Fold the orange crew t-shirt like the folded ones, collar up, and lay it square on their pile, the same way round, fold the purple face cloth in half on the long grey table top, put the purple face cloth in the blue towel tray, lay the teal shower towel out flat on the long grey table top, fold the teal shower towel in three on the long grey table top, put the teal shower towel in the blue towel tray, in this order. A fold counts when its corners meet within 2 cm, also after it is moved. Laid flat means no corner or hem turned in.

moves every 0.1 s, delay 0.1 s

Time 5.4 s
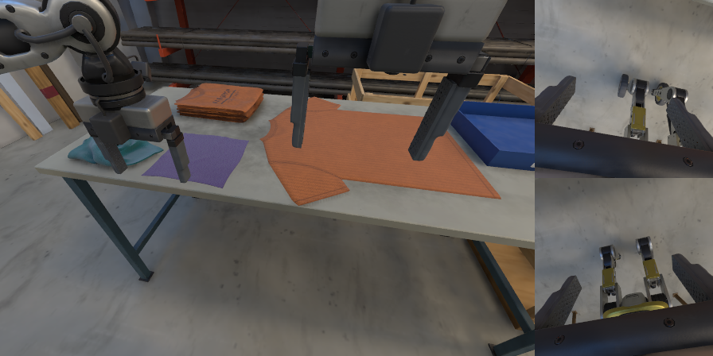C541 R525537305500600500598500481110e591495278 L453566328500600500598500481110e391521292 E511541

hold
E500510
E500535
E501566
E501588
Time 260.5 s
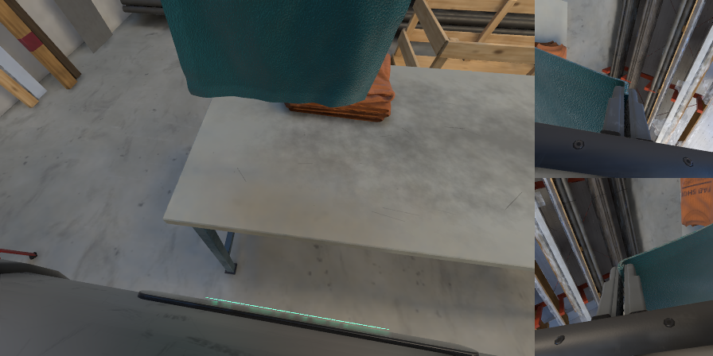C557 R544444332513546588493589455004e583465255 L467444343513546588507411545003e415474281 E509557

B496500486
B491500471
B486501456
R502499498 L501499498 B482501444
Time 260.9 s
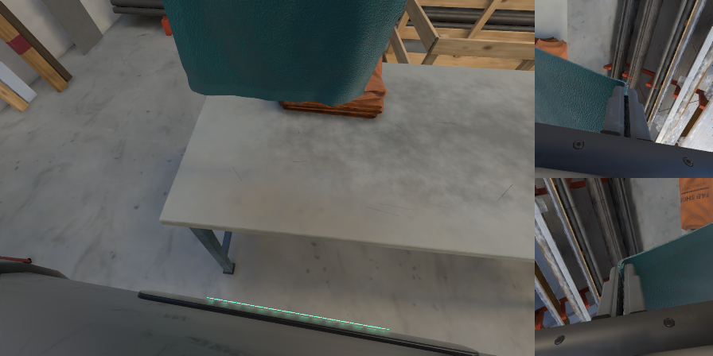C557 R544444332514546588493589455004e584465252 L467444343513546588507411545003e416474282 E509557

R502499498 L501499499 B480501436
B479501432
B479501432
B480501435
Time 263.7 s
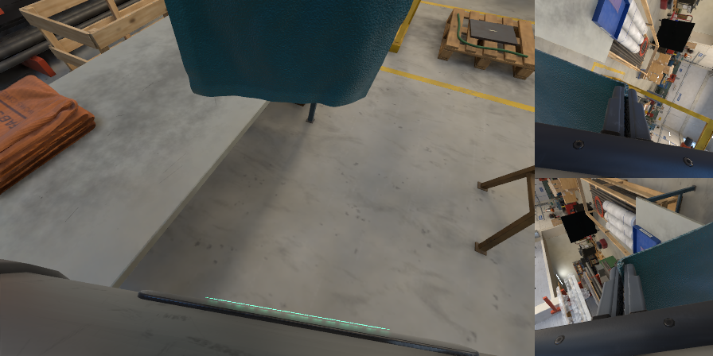C557 R544444332513545588493589455004e585466252 L468444343513546588507411545003e417473283 E509557

L499500499 B500500443
B500500450
B500500457
B500500465
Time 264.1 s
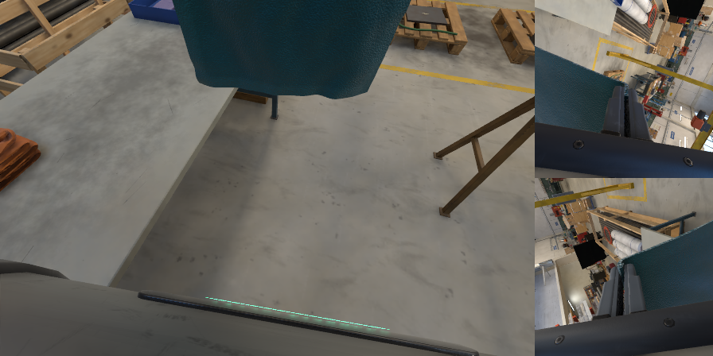C557 R544444332513545588493589455004e584466253 L468444343513546588507411545003e416474282 E509557

R499500500 L498500500 B500500474
B500500483
B500500492
B502500498
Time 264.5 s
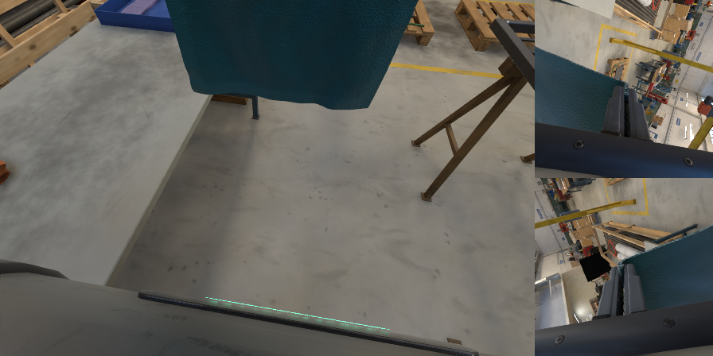C557 R544444332513545588493589455004e584465254 L468444343513546588507411545003e415474281 E509557

L499500499 B506500500
R500500501 B512500500
B519500500
B524500500
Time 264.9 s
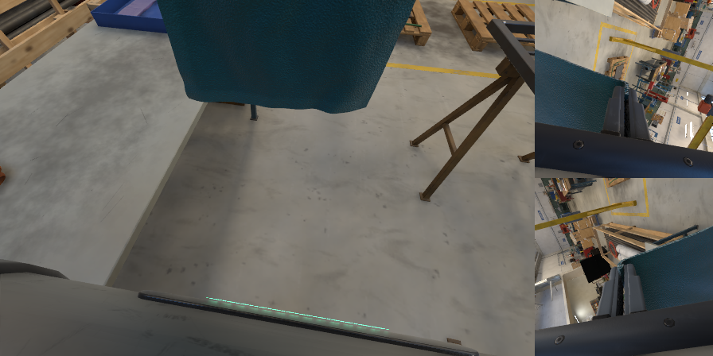C557 R543444332513545588493589455004e584465256 L467444343513545588507411545003e415474283 E509557

B529500500
R501500501 B535500500
B540500500
B544500500
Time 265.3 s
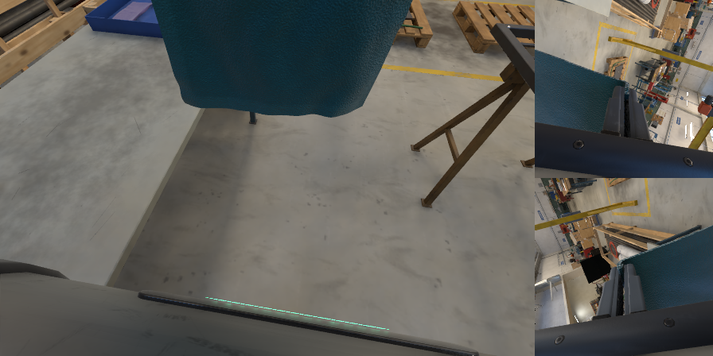C557 R544444332513545588493589455004e584465257 L467444343513545588507411545003e415474284 E509557

L500500502 B548500500
B553500500
B557500499
B560500499
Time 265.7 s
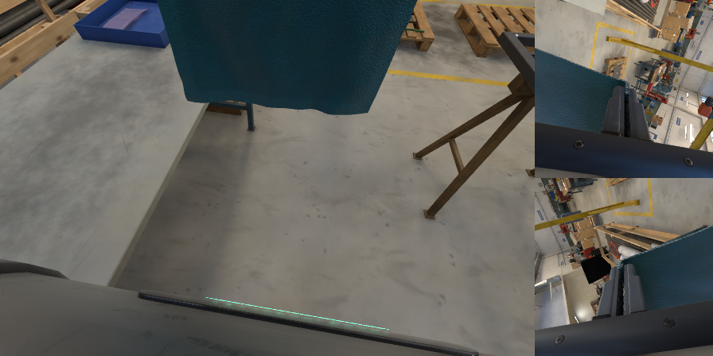C557 R544444332513545588493589455004e584465258 L467444343513545588507411545003e415474285 E509557

B563500500
B565500500
B567500500
B569500500
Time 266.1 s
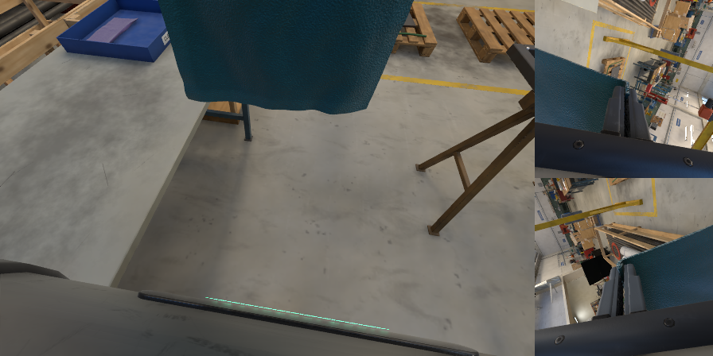C557 R544444332513545588493589455004e584465259 L467444343513546588507411545003e415474285 E509557

B571500500
B572500500
B572500500
B572500500
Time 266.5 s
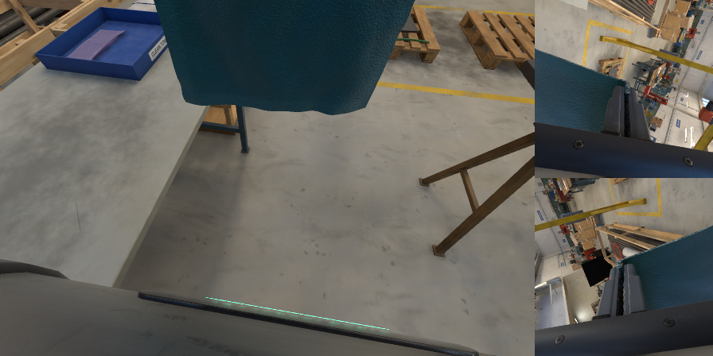C557 R544444332513545588493589455004e584465259 L467444343513546588507411545003e415474285 E509557

B571500499
B570500499
B569500500
B567500500
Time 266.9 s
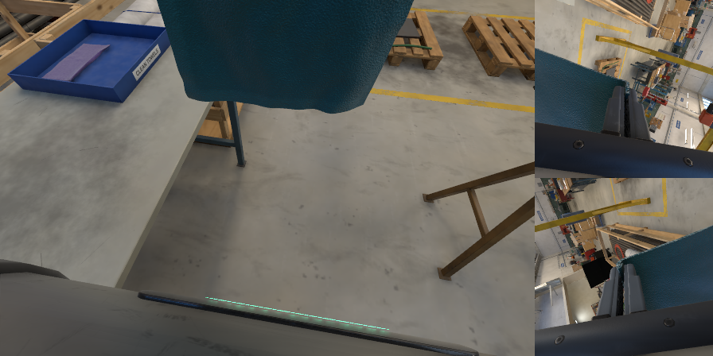C557 R544444332513545588493589455004e584465258 L467444343513546588507411545003e415474285 E509557

B564500500
B561500500
B558500500
B555500500
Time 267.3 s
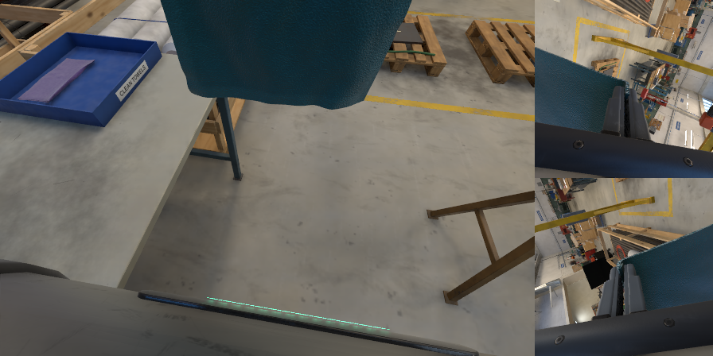C557 R544444332513545588493589455004e584465258 L467444343513546588507411545003e415474284 E509557

B551500500
B547500500
B542500500
B537500500
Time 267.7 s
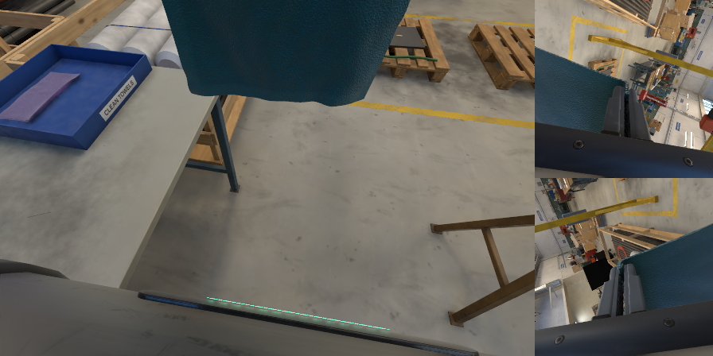C557 R544444332513545588493589455004e584465257 L467444343513546588507411545003e415474283 E509557

B531500500
B526500500
B521500500
B516500500
